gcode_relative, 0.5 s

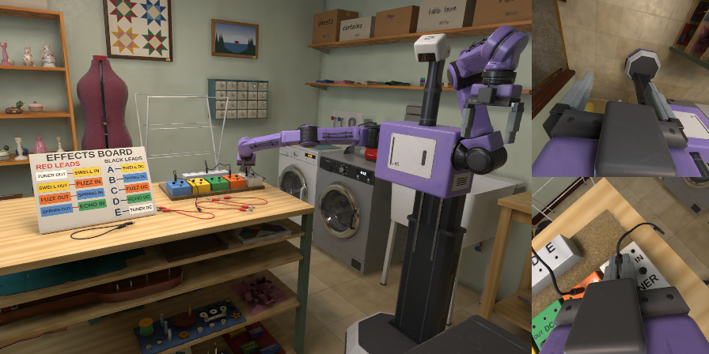R 427 -788 946, -33 -57 -75, -86 50 0, 11. L 384 393 1304, 0 0 -100, 0 -100 0, 94. Base. Camera 1305 856 1413, -50 -82 -26, -86 51 3

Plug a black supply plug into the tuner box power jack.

T1 G91 G1 X0.0 Y0.0 Z0.0 A0.0 B0.0 C0.0 S0.0
